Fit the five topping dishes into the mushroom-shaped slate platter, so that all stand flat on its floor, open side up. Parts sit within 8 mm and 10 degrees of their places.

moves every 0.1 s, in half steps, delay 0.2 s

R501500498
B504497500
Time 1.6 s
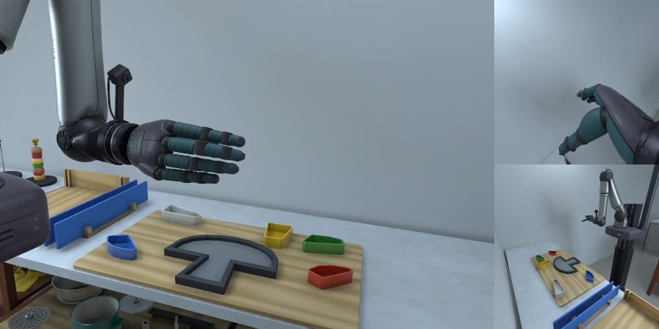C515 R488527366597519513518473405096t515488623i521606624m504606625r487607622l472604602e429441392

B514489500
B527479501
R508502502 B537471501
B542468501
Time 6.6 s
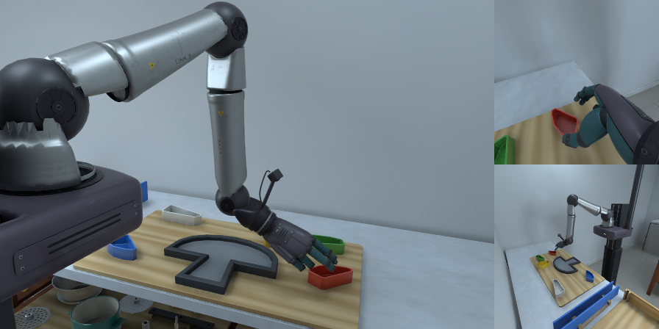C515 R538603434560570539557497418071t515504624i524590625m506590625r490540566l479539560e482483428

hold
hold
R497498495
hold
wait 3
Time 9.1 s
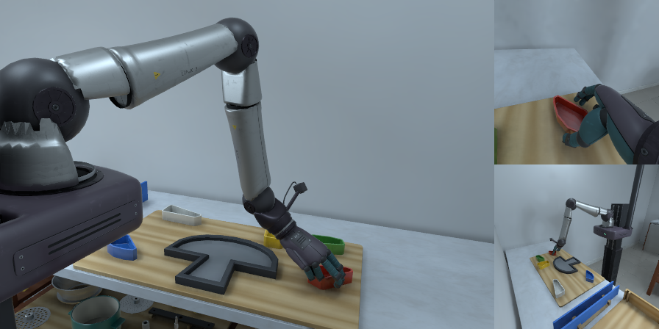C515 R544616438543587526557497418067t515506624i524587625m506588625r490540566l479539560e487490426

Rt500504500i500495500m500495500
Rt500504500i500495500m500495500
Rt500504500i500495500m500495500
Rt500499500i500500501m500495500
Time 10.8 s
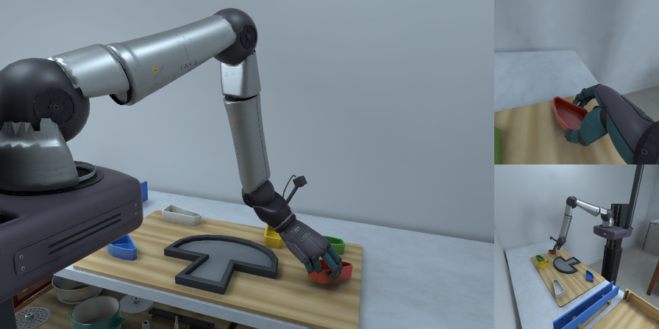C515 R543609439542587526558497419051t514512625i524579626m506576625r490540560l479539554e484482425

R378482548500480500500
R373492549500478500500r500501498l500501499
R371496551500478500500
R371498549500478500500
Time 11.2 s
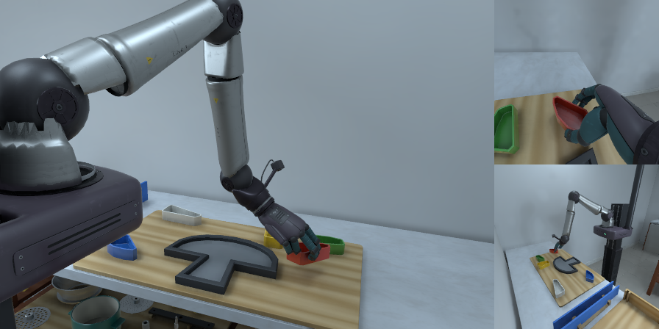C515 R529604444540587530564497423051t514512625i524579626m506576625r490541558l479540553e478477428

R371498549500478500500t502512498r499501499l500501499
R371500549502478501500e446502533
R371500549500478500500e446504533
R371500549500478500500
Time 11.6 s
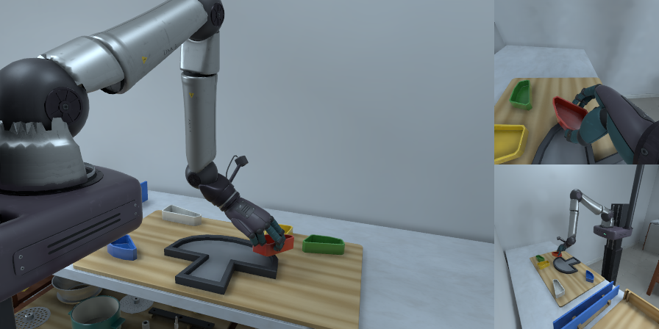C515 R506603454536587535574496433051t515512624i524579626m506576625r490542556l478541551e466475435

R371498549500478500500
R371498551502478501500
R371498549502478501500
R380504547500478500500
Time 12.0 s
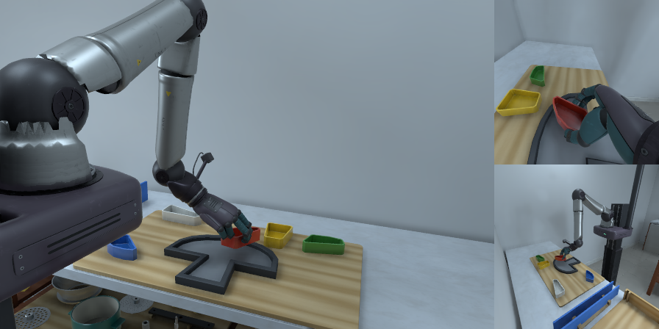C515 R488603461532587538581496441051t515512624i524579626m506576625r490542556l478541551e460476439

R394512542500482500500
R420518531500486500500
R448522517
R473518507502494501500
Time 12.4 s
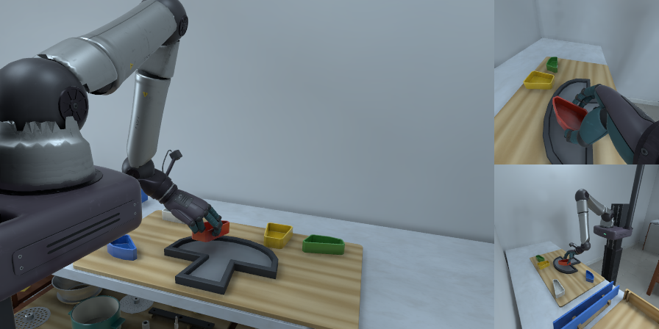C515 R469604470527587542587496451051t515512624i524579626m506576625r490542556l478541551e449478444

R489514501
R496508499
hold
hold
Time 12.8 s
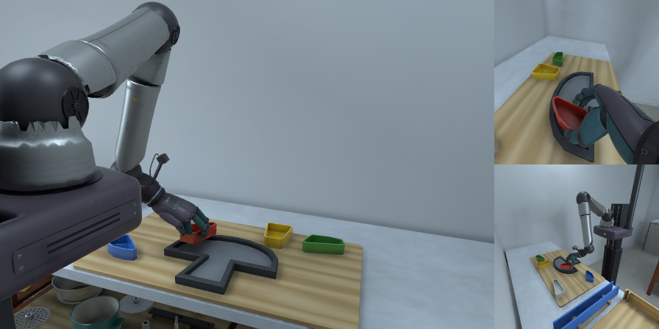C515 R462607472526587543589497454051t515512624i524579626m506576625r490542556l478541551e446482447

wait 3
R503498497
hold
hold
R498502491500504500500
R493506488500508500500
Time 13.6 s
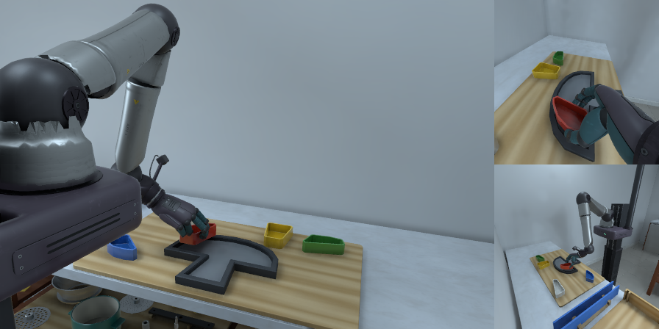C515 R462608472525586543589497454051t515512624i524579626m506576625r490542556l478541551e446482447

R493512488500508500500
R496514493
R497518495
R499518498500500500500
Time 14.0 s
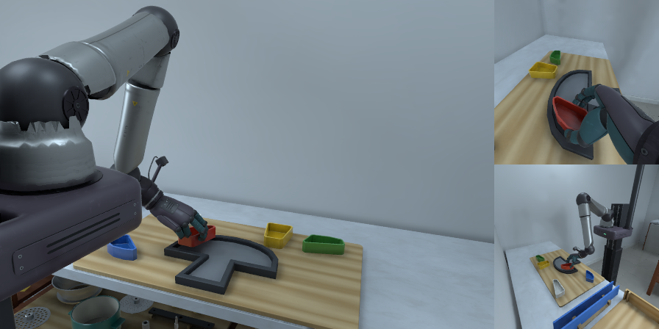C515 R461609471527587542587497452051t515512624i524579626m506576625r490542556l478541551e445483447

R497518497500496500500
R494514498500494500500
R492510498500494500500
hold
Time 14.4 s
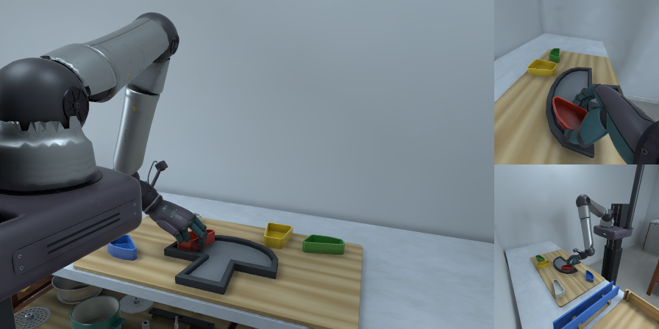C515 R461613471526587542588497452051t515512624i524579626m506576625r490542556l478541551e445487449

hold
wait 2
Rt501506500i500497500m500497499
Rt501500500i500500501m500499500
Rt500498500i500502500m500502500
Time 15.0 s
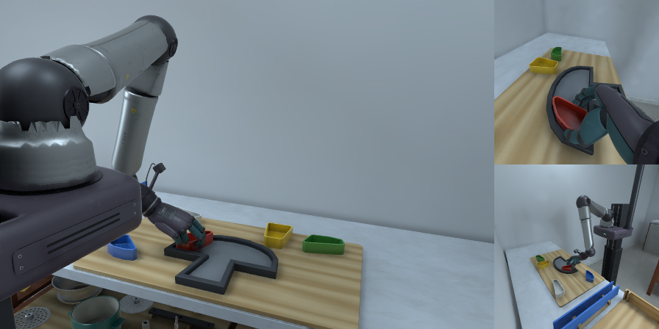C515 R460613471526587543589496454051t515512624i524579625m506576625r490542556l478541551e444487449

Rt500496500i500504500m500505500
Rt500493500i500509499m500512500r500499502l500499501
Ri500507500m500510500r500498506l501497503
Rt500498500r500500505l501498505
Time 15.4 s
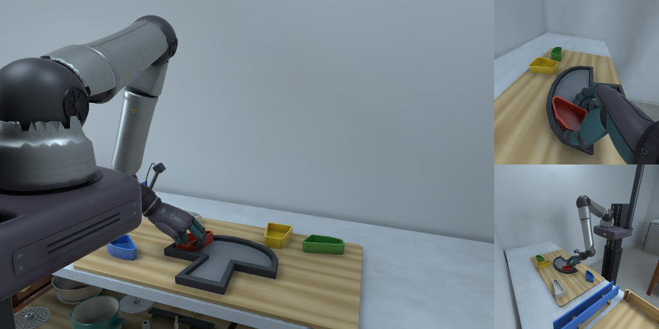C515 R460613471526587543589496454060t515508624i524584626m506582626r490542556l478541551e444487449

Rr500499503l501499503
Rr500500502l500500502
Rr500500502l500500502
Rr500500502
Rr500500502
Rr500500502l501500502
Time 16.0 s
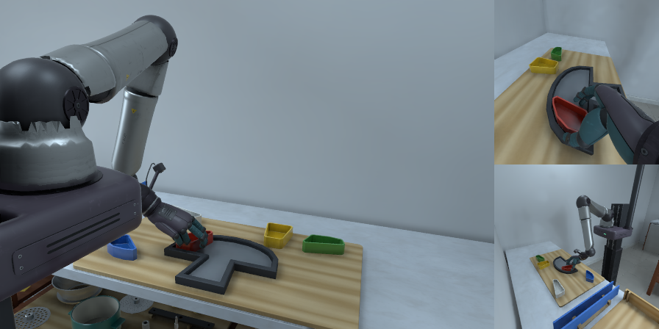C515 R460613471526587543589497454068t515505624i524588626m506588625r490541563l478539556e444487449

Rr500500502
Rr500500502
R501488498l500500501
R501466496
R513440499498494501500
R533420500493484504500
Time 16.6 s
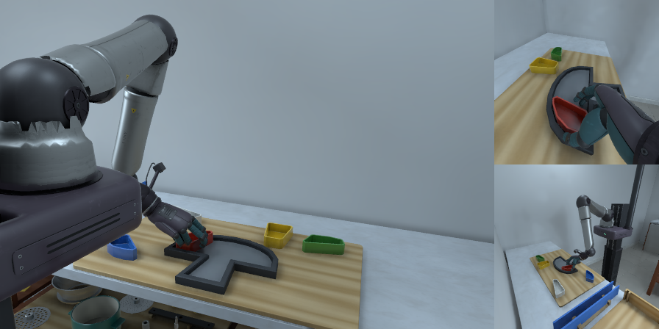C515 R460612471526587543589497454068t515506624i524588626m506588625r490541566l479539559e444486449

R558424507484472506500
R586444510475458508500
R604470513469448508500
R614486514465442507500
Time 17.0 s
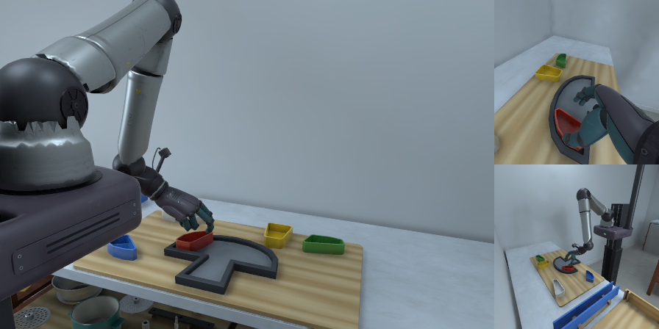C515 R466601472518590539594496465068t515506624i524588626m506588625r490541566l478539559e450473442

R616492514464442505500
R618494515463440501500
R616494514464440497500
R616496516462440494500
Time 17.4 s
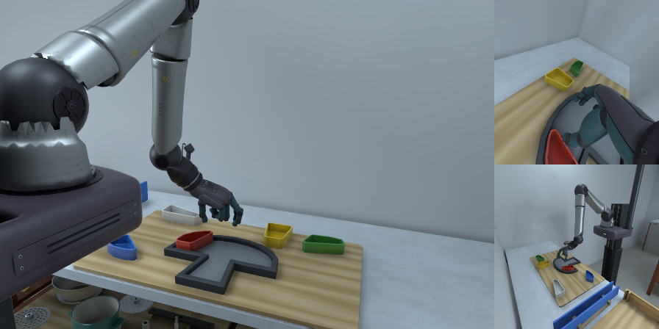C515 R482600474506596527600496492068t515506624i524588626m506588625r490541566l478539559e457468436

R614496515463440492500
R613496517464440488500
R614498515465440485500
R611498517467440483500
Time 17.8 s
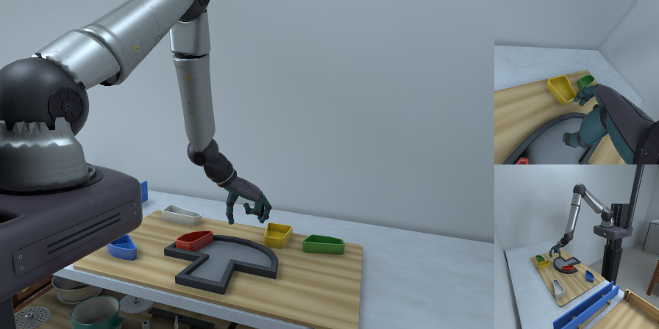C515 R500600476502600507597496526068t515506624i524588626m506588625r490541566l478539559e463467432

R610498514468440479500e524528504
R610498514471442478500e528532503
R610498514472442474500
R608500514474442473500
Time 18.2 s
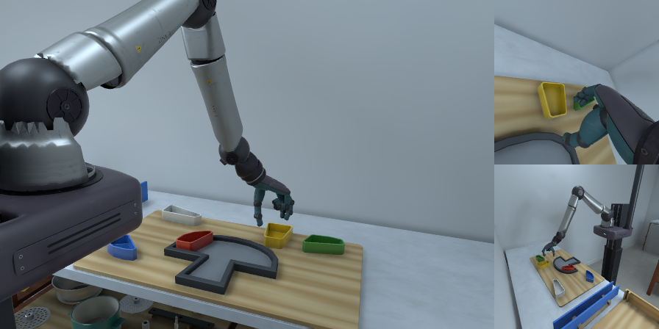C515 R518599478512599491582495556068t515506624i524588626m506588625r490541566l478539559e466470432

R608500514477440469500
R607502510480440468500
R601506510483446469500
R587518506487454472500
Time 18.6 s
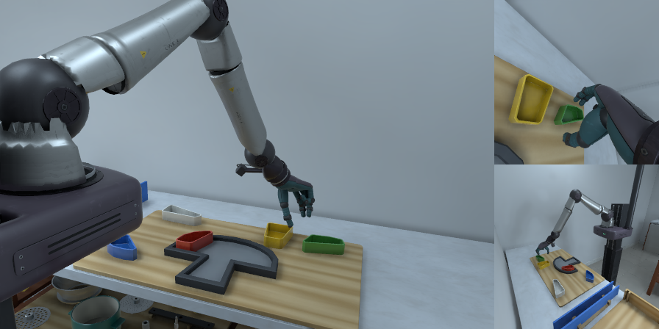C515 R536599481530594484559495580068t515506624i524588626m506588625r490541566l478539559e472475431

R563524504493466480500
R536522503497478487500
R516516500
hold
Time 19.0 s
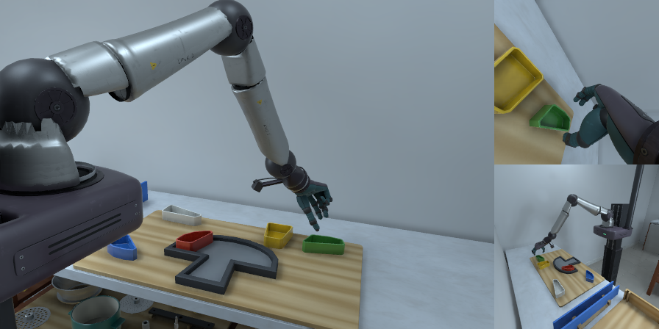C515 R549602482547587486537495593068t515506624i524588626m506588625r490541566l478539559e484482426

hold
R498500499500500500500
hold
hold
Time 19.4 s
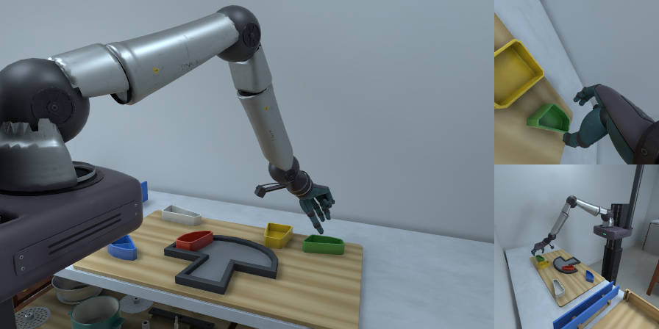C515 R551604482549586488534494594068t515506624i524588626m506588625r490541566l478539559e487485423

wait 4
R496498499
hold
hold
hold
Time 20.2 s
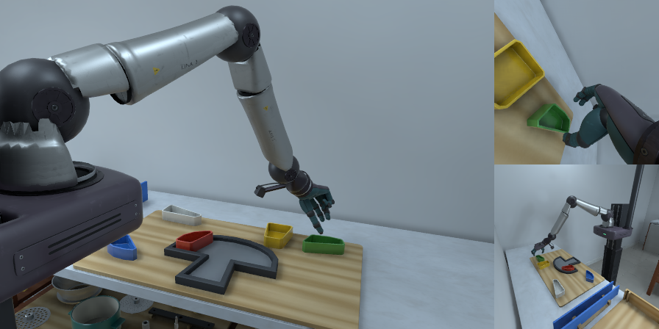C515 R551604482549586488534494594068t515506624i524588626m506588625r490541566l478539559e487485424

hold
R503512495501500502500
R506526491502500507500
R507538487503498511500
R507542489505498512500
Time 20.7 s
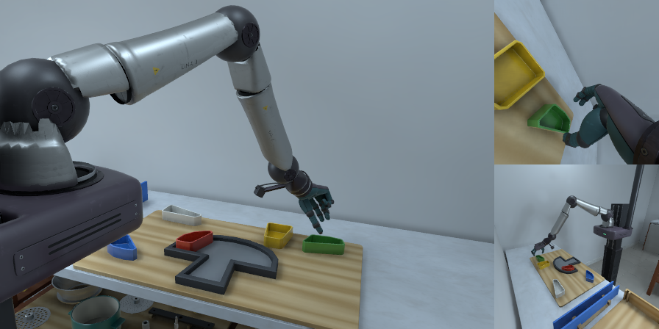C515 R550604482549587488534494594068t515506624i524588626m506588625r490541566l478539559e487485424

R506544491
R502546494
R501538498
R498528499
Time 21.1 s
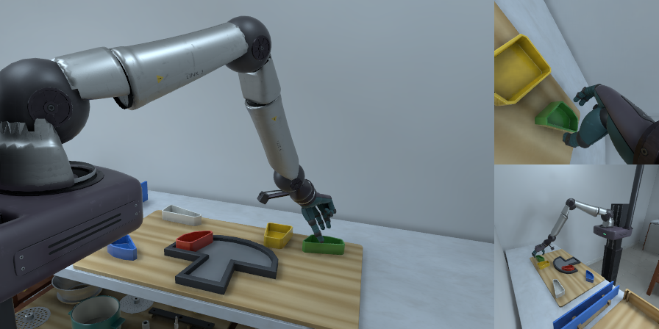C515 R552611481544589490534494594068t515506624i524588626m506588625r490541566l478539559e493491420

hold
hold
hold
hold
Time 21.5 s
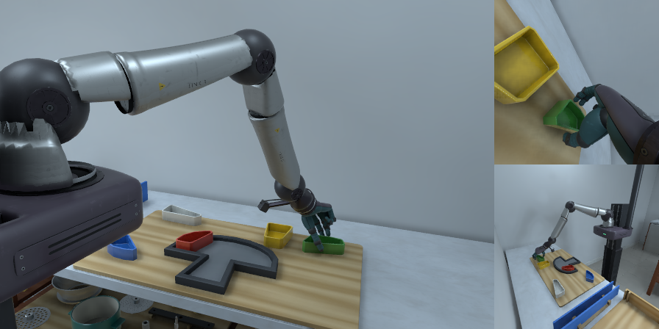C515 R552616481543590490534494594068t515506624i524588626m506588625r490541566l479539559e495496419

Rt500506501i500497500m500495500
hold
Rt500506500i500497500m500495500
Ri500496500m500495500
Rt500503500m500495500
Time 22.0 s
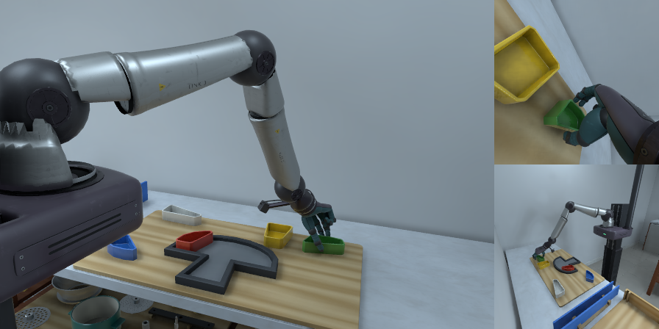C515 R552616481543590490534494594061t515509625i524586626m506585626r490541566l478539559e495496419

Rt500504500i500496500m500495500
Ri500496500m500495500
Rt500499500i500495500m501500500
Ri500495500
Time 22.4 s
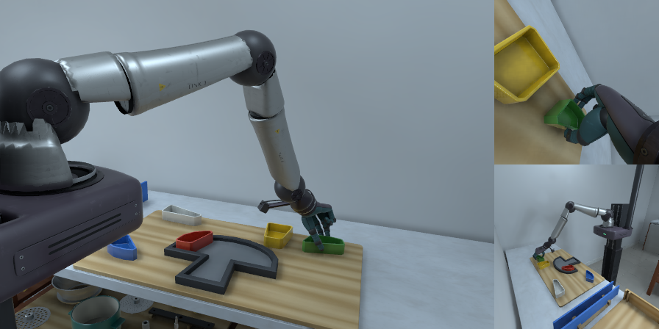C515 R552616481543590490534494594053t515513625i524582626m506580626r490541566l478539559e495496419

Ri500494500
Ri500494500
Rt500504499i499498499m499498499
Rt500509499i499497499m499496499r500500498l500501499
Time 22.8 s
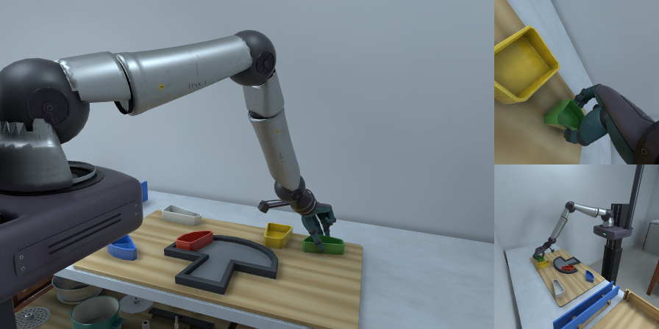C515 R552616481543590490534494594052t515511625i524577626m507580626r490541566l478539559e495496419

Rt501514499i499496499m499494499r500500497l501500497
R499496498i500494499l501501497
R499480498t501512499i500493499m500494499r500500497
R497462497i499492499r500500497l501501498
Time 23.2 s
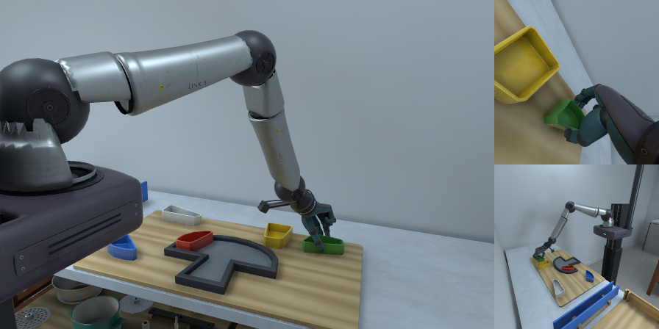C515 R552616481543590490534494594049t515513624i524576625m506578625r490541564l479539557e495496419

R488434497500500500500t500512499l500500498e485442494
R472418497r500500497l500500498
R436422493
R401438491r500501497l500501498
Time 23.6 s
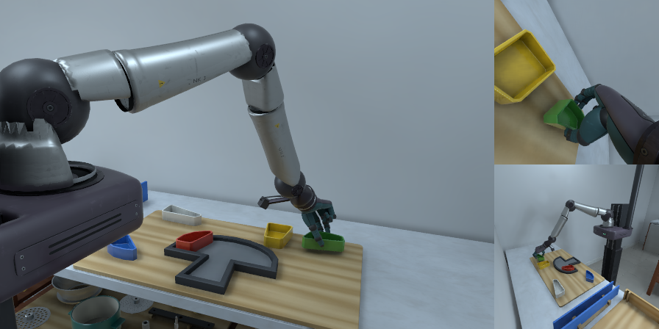C515 R551612481543590490534494594048t516513624i524576625m506578625r490541561l479540555e494492419

R373462487
R363480487e451446520
R357492485i500493499r500501498l500501498e453458523
R357496485500498500500e452468527
